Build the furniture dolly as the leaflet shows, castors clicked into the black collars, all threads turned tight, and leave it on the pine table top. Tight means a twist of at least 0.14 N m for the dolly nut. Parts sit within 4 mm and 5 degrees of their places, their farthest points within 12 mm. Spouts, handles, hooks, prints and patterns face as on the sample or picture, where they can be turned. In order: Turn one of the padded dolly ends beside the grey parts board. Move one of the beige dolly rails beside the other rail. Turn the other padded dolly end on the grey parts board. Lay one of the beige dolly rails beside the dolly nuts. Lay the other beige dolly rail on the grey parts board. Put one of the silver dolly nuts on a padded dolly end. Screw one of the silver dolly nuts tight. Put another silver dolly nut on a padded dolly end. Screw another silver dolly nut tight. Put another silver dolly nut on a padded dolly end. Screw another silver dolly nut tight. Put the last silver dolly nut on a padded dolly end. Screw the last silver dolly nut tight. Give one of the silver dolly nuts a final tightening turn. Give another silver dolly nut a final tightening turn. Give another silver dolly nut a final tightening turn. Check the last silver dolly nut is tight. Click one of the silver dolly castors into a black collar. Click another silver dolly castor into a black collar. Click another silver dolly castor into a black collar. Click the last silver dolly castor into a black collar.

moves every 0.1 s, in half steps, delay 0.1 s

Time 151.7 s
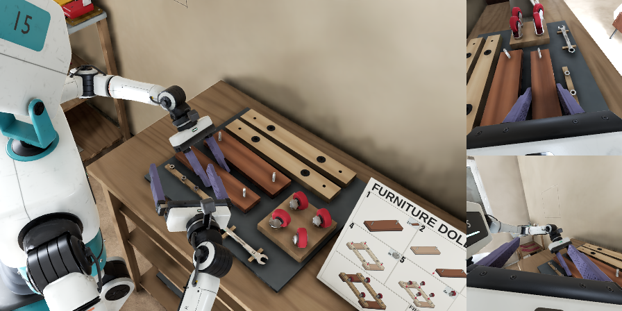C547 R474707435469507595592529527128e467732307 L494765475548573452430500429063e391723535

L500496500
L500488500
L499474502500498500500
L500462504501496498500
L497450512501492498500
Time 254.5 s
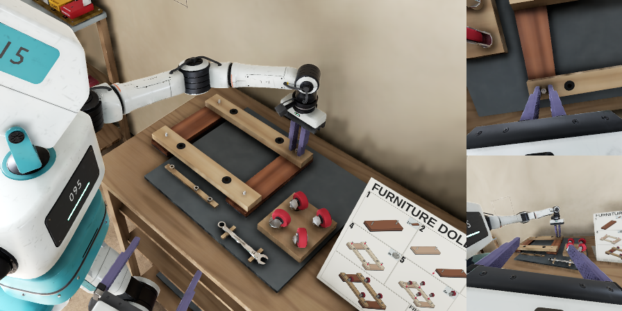C547 R472707375536507593588530464128e387732280 L552756496500600500423500563021e478695507

L502500501500394500500
L502500501500394500500
L500500500500392500500
L500500500500392500500
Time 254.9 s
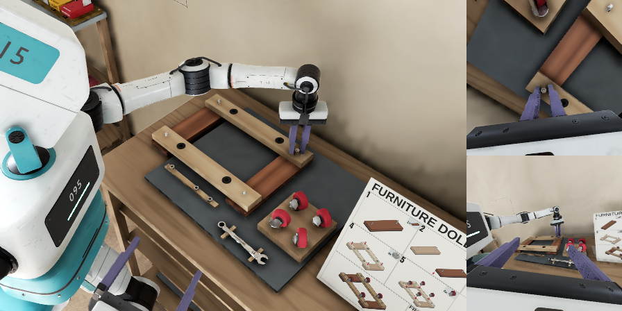C547 R472707375536507593588529464128e387732280 L552756496500600500401500488021e478696507

L500500500500394500500
L500500500501394498500
L500500500501394498500
L500500500500392500500
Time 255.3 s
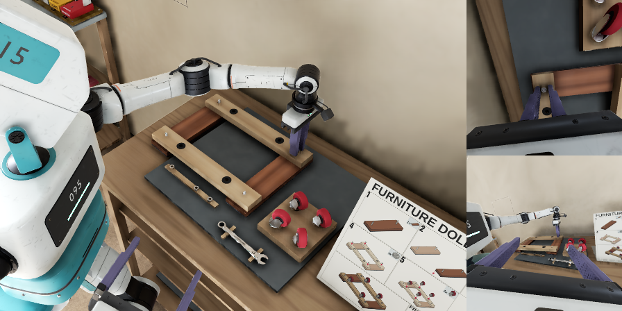C547 R472707375536507593588529464128e387732280 L552756496500600500440500420021e478696507

L500500500500392500500
L500500500500394500500
L500500500500394500500
L500500500500394500500
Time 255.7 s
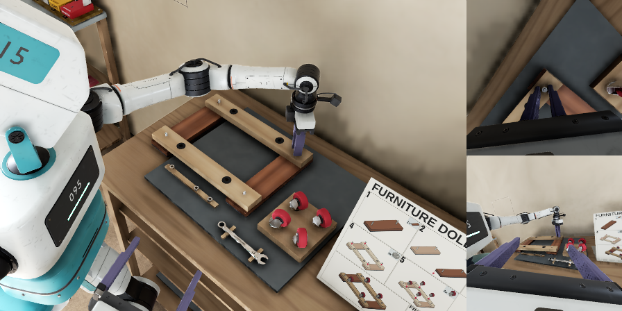C547 R472707375536507593588529464128e387732280 L552756496500600500516500401021e478697506

L500500500500394500500
L500500500500392500500
L500500500500392500500
L501500498500394500500
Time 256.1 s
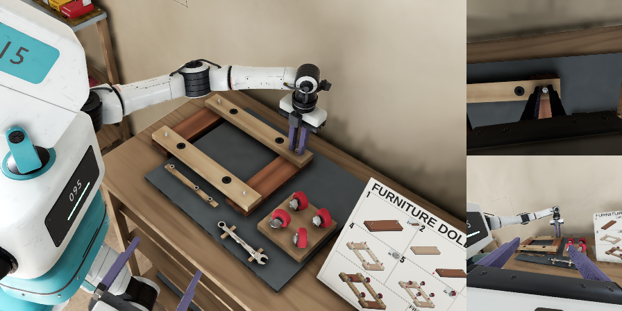C547 R472707375536507593588529464128e387732280 L552756496500600500583500444021e478698506

L501500498502394501500
L500500500502394501500
L499500502500394500500
L499500502500400500500
